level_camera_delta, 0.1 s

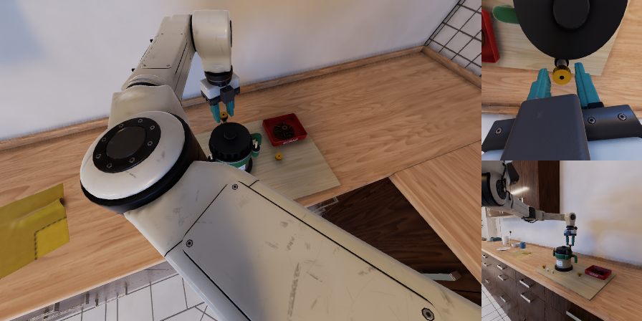R -54 404 414, 0 100 0, -83 0 -56, 38. Base. Head -14 59. Camera 601, 0 86 52, 100 0 0

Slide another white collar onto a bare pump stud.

R500497500500499500500 B500500500 E500500
